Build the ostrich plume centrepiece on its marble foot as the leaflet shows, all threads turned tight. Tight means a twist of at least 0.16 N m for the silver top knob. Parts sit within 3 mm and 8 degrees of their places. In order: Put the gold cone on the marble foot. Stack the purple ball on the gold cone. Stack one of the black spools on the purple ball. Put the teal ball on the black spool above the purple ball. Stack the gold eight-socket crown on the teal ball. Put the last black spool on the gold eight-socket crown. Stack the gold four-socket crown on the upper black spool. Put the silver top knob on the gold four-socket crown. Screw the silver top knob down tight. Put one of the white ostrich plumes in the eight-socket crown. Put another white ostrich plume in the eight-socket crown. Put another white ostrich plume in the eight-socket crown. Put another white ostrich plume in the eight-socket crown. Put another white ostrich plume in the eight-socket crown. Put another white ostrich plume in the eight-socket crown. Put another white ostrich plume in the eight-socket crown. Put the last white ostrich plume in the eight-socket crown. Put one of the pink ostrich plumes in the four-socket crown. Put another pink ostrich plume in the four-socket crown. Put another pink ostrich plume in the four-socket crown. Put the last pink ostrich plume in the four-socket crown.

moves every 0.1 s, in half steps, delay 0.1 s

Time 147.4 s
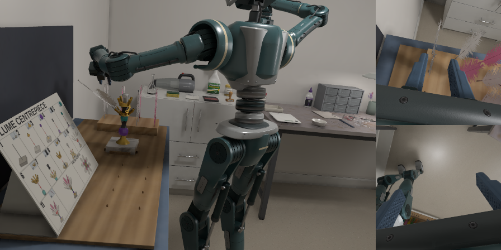C517 R606513710500600501575499566110e657474657 L411578636500571571600499502032e446542530

hold
L500516503
L501534510
L501552516
L500560520
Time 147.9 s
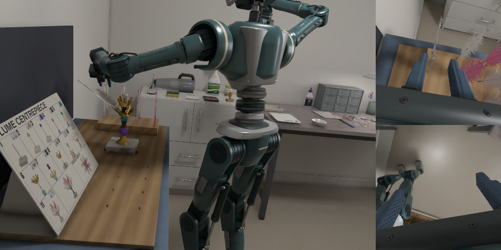C517 R606513710500600501575499566110e657474657 L411582637500570571600499502032e446543531

L500560520
L500554517
L500540511
L499526507
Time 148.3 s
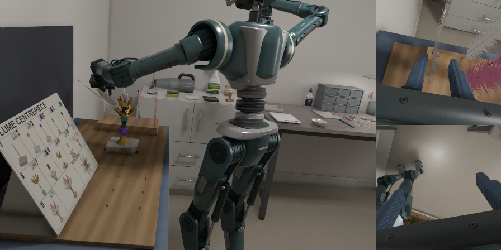C517 R606513710500600501575499566110e657474657 L411596642500571571600499501032e448549538

L500512503
hold
L500500500
L500500500500500500468
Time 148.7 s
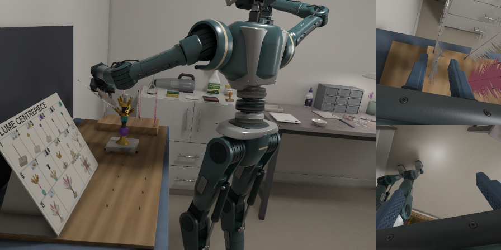C517 R606513710500600501575499566110e657474657 L411598642500570571600499502032e448550538

hold
hold
hold
hold
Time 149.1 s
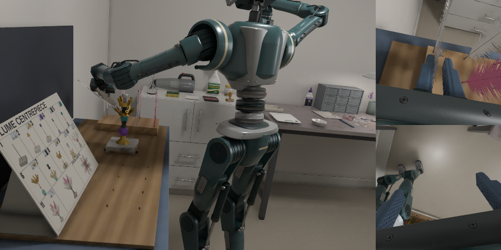C517 R606513710500600501575499566110e657474657 L411598642500570571600499502005e448550538

hold
hold
hold
L506488500
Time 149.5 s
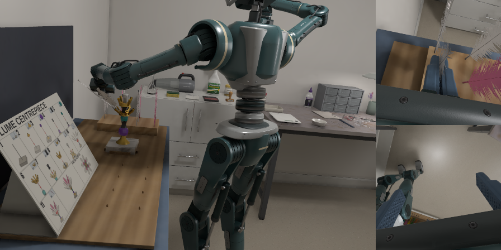C517 R606513710500600501575499566110e657474657 L410598642499570571600500502001e448550538

L506474500
L506454500
L504440501
L503434500
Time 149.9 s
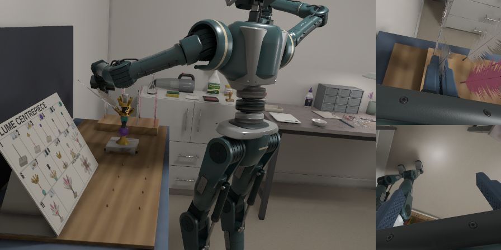C517 R606513710500600501575499566110e657474657 L411591642499571571600500502001e447547537

L503434497500504500500
L504420482501512504500
L511406463504522510500
L519408439507526513500
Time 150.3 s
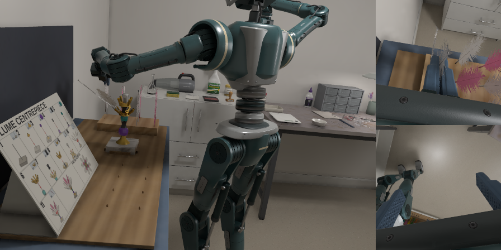C517 R606513710500600501575499566110e657474657 L411577641501570571600501498001e445542534

L524416425507528513500
L529426415507528513500
L532434410508528514500
L534440404508528514500
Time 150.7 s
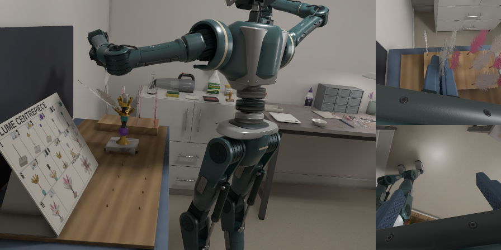C517 R606513710500600501575499566110e657474657 L417557623509566574596513476001e448531514

L536446403508526514500
L537452401508526514500
L540456398510528516500
L542462397513528516500
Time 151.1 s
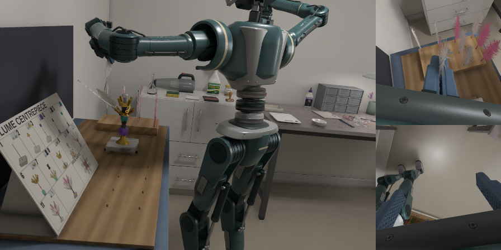C517 R606513710500600501575499566110e657474657 L425545601516563576587526459001e459512494

L543470396513528516500e578410437
L543476393513528516500
L546482393514526517500
L549492393514526517500
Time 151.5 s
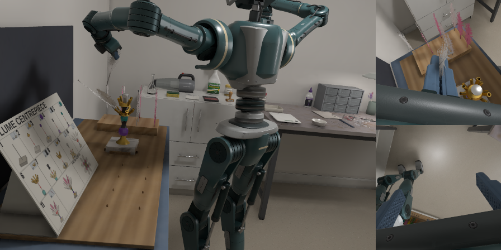C517 R606513710500600501575499566110e657473657 L433540581524559577575539447001e471498484

L551500393514528517500
L551510396515528518500
L554522398518528518500
L558536403518528518500e564518473
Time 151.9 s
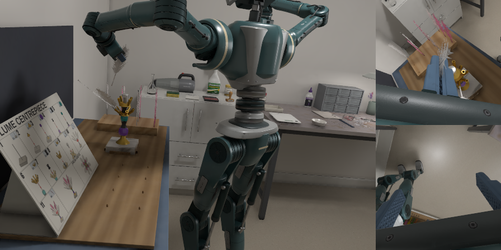C517 R606513710500600501575499566110e657473657 L446540556532553578555557439001e493494474

L558550411518528518500e554526478
L556566422518528518500e541528482
L551578438517526517500
L538584465514518514500
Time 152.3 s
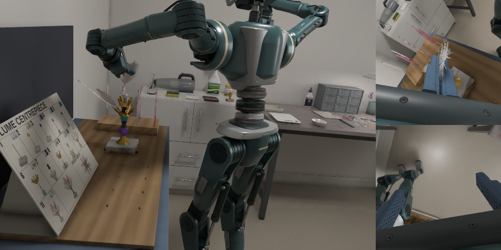C517 R606513710500600501575499566110e657474657 L458551538541547578533572439001e502500470

L524580487508512509500
L510558504
L499536513
L496516510499500501500
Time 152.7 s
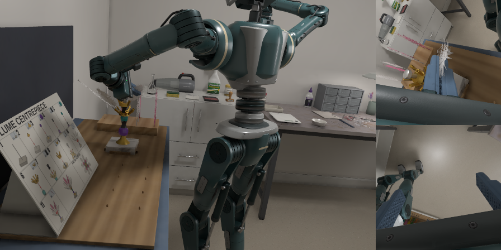C517 R606513710500600501575499566110e657474657 L462566536544545578525577441001e499504470

hold
hold
hold
L499502501
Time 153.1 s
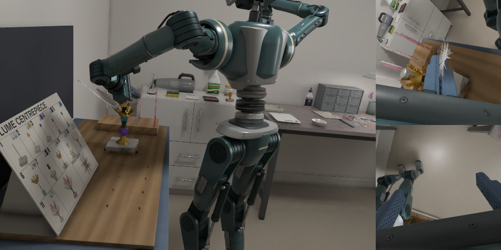C517 R606513710500600501575499566110e657474657 L462567537544545577524577441001e498504470

L499504504
L497506506
L497506508501502499500
L497506508
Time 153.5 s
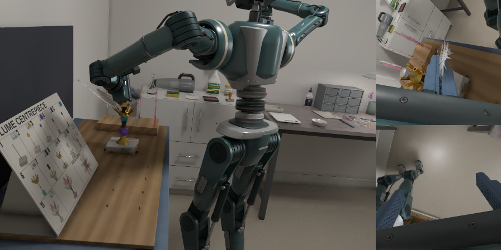C517 R606513710500600501575499566110e657474657 L462568538544545577525577441001e498504470

L496508507500500500500
L496508507
L497508508
L497508508
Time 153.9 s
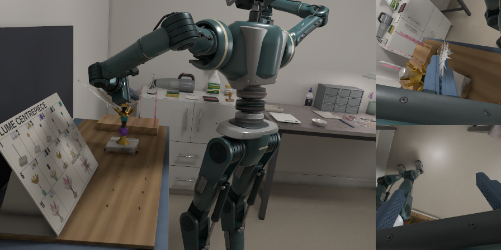C517 R606513710500600501575499566110e657474657 L461570540545545577525577441001e495505471

L497506508
L496506507
L497508508
L497508508
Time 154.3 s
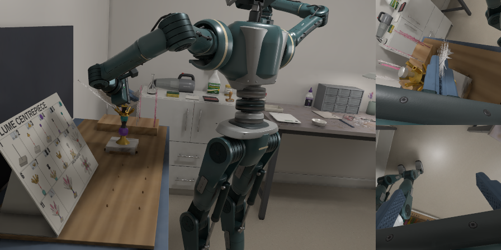C517 R606513710500600501575499566110e657474657 L460571541545545577525577441001e493506471

L499506507e497510500
L499506504
hold
hold
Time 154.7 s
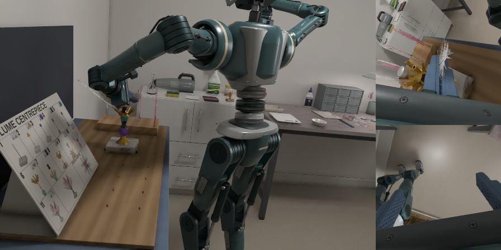C517 R606513710500600501575499566110e657474657 L460572543545545578524577441001e493507471

L500500500
hold
L500500500500500500517
hold
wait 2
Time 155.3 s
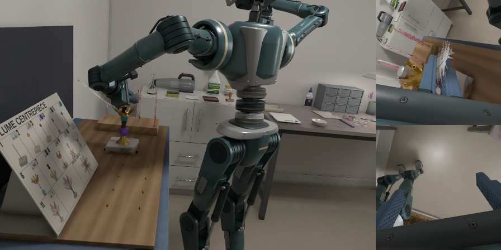C517 R606513710500600501575499566110e657474657 L460572543545545578524577442017e492507471

hold
hold
L494492489
L487486476499502499500
L479478462
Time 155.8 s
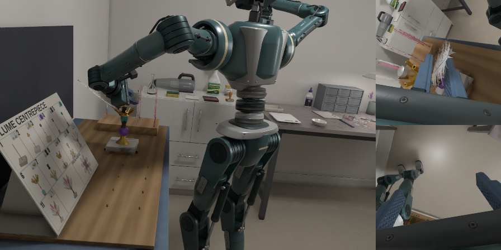C517 R606513710500600501575499566110e657474657 L459571541545545577524577441018e493507471

L473474453499500499500
L469472452492494494500
L468470459482488487500
L466470480469478480500e501472504
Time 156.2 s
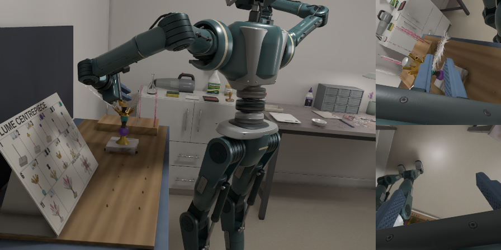C517 R606513710500600501575499566110e657474657 L453565531544547576529573438018e493504471

L465468504458468474500e497462508
L460464522453462473500e490458513
L455462534455460471500
L450456544456456473500
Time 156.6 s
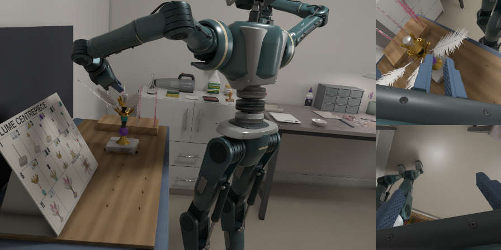C517 R606513710500600501575499566110e657474657 L444558533537562569556544430018e491495474

L447452552458454474500
L445446558461454477500
L442442563463454480500e456472535
L447446561470460484500e456484532
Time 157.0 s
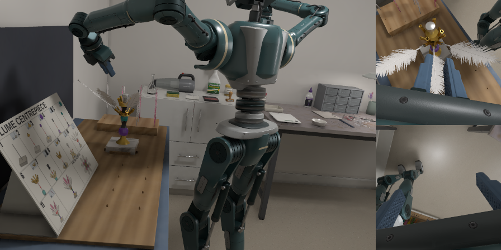C517 R606513710500600501575499566110e657474657 L434549542529575559580515442018e485488479

L454454554479468490500
L470466535490482496500
L486480520
L494492508500498500500
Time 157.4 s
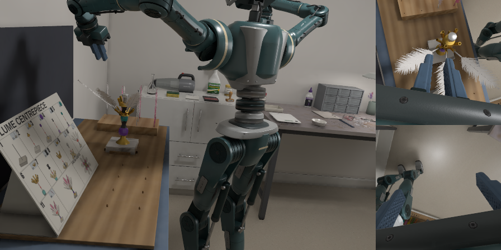C517 R606513710500600501575499566110e657474657 L424538554522582552592499461018e476486486

hold
hold
hold
B500499502
B501497510
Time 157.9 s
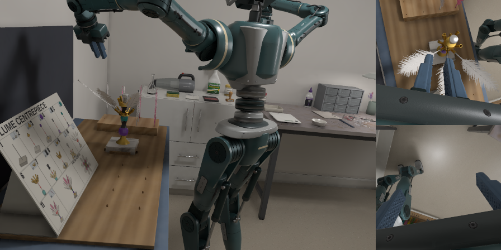C517 R606513710500600501575499566110e657474657 L424538554522583552593499462018e476486486

B503494520
B505491531
B507488541
B508486550
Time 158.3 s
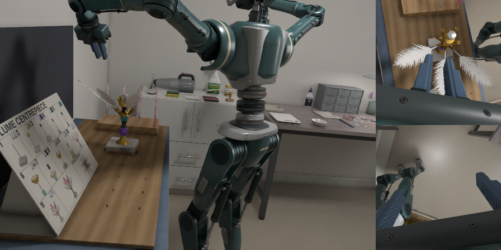C517 R600513714500600501571499570110e653474664 L426538549519582553594499467018e482486483

B509484558
B510482565
B511480571
B512478575
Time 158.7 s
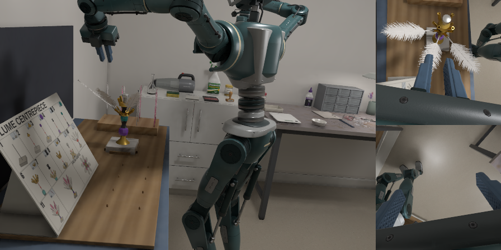C517 R573513726500600501556499583110e633474691 L436538530508582556599499487018e507486476

B512478577
B513478579
B513478579
B513478577
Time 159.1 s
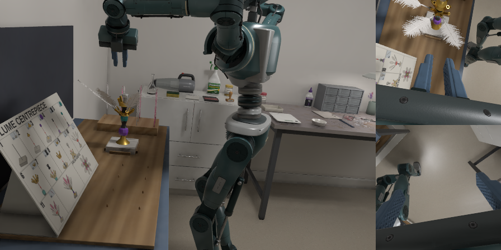C517 R540513734500600501535499594110e606473714 L453538510495582556599499510018e535486475

B512479574
B511480570
L500500500 B510482563
B509484555
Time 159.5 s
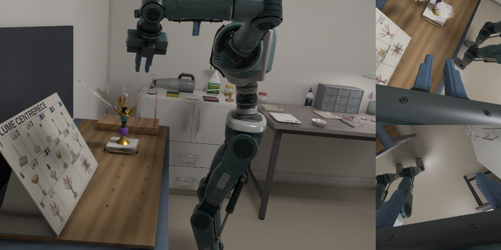C517 R512513734500600501516499599110e585473726 L471538498484582554595499530018e554486478

B507487548
B505489539
B504492529
B503495518
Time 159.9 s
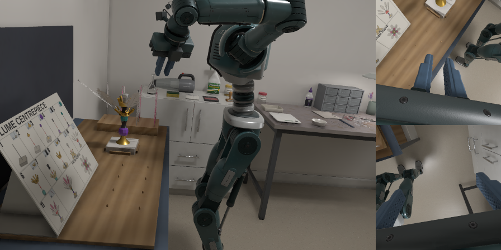C517 R489513730500600501500499600110e561473733 L486538490475582551589499545018e573486485

B501498508
hold
hold
hold
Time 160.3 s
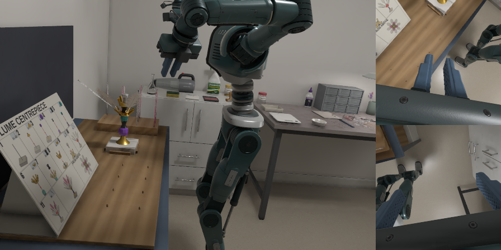C517 R486513729500600501497499600110e559474734 L489538489474582550588499547018e574486485

hold
R493496487497498500460
R485498470494492500460
R478522449480474503460
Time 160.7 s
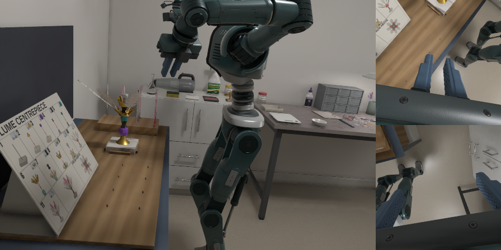C517 R485513727500600499496501600105e558473734 L489538489474583550588499547018e574486485

R475552432465456504460
R475572426456450507460
R478582424455450511460
R479586422455450517460
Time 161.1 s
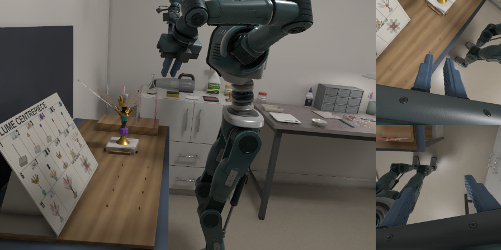C517 R479525712500596473465525590069e551488742 L489538489474583550588499547018e574486485

R482588422456452521468e474608528
R485590425456456524500e486604520
R485592428456458527500e489592511
R485592428457460531500
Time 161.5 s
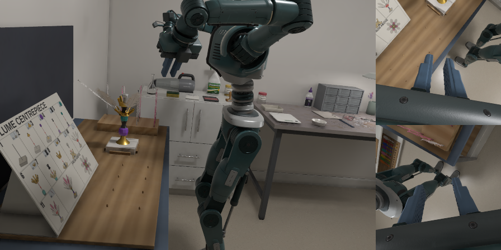C517 R476545696501582443431542559033e547511746 L489538489474583550588499547018e574486485

R486594432457464534500
R488592433456466538500
R490592436456468541500
R492592441457472545500
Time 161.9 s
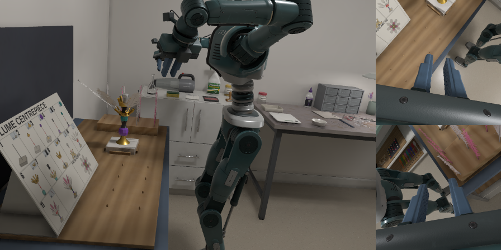C517 R473566681502559420409535524032e544533744 L489538489474582550588499547018e574486485

R493590442457476545500
R497582446460480542500
R499570450467486538500
R500550463480492525500
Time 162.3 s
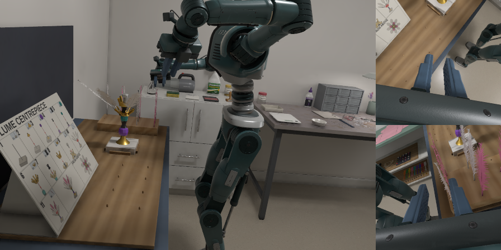C517 R472585669502532405400507500032e544559733 L489538489474583550588499547018e574486485

R500528475
R499512487
R500504497500500500500
hold
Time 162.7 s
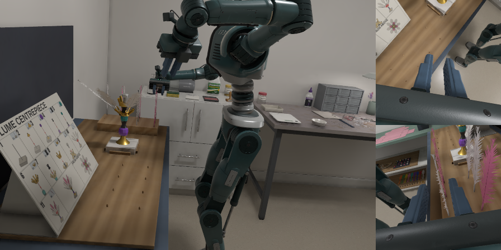C517 R472590664502527404400499497032e544564730 L489538489474583550588499547018e574486485

hold
R500510486
R500520472
R500528460e493516484
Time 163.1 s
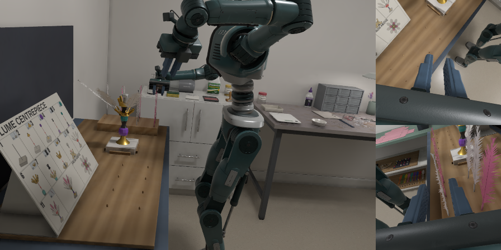C517 R472592662502526404400500497032e543565728 L489538489474583550588499547018e574486485

R502532459
R500526466
R500518477
R500508489
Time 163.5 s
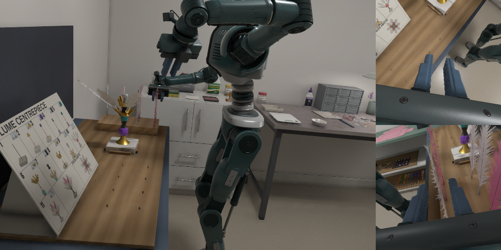C517 R472598654502526404400500497032e542569725 L489538489474583550588499547018e574486485

hold
R500500500
R500500500500500500468
hold
hold
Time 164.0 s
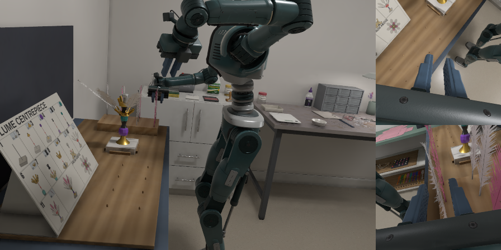C517 R472598653502526404400500497028e542569724 L489538489474582550588499547018e574486485

hold
hold
hold
hold
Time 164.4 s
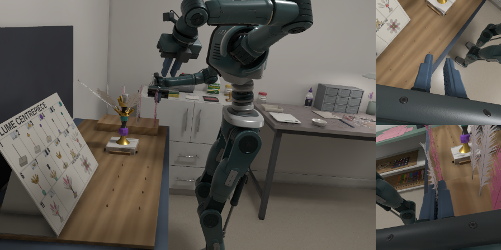C517 R472598653502526404400500497001e542569724 L489538489474582550588499547018e574486485

hold
R500488500
R500472500
R500454500
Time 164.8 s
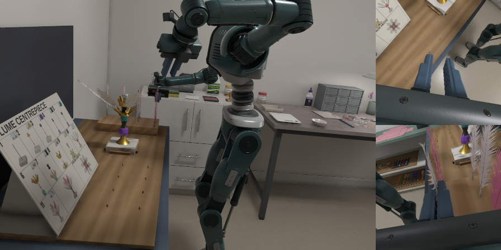C517 R472597653502526404400500497001e542569725 L489538489474582550588499547018e574486485

R500440500
R500436500
R499432501
R492414497e486468523
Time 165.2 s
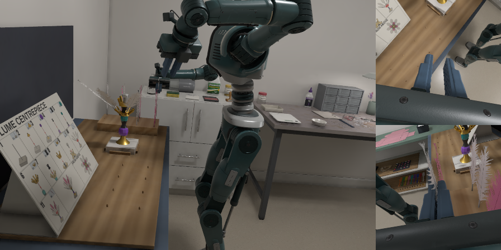C517 R472584653502527404400500497001e542565728 L489538489474582550588499547018e574486485

R482394493499500499500e472464520
R469390486500502494500e458472508
R456394476499504490500e442482495
R444404466497508483500e428488484
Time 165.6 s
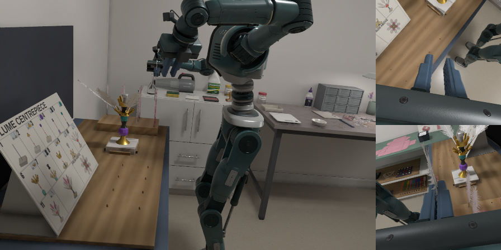C517 R467561651502527404400502499001e536558732 L489538489474583550588499547018e574486485

R434414456496512479500
R425426444496514476500
R421442435497514472500
R420460425496514467500
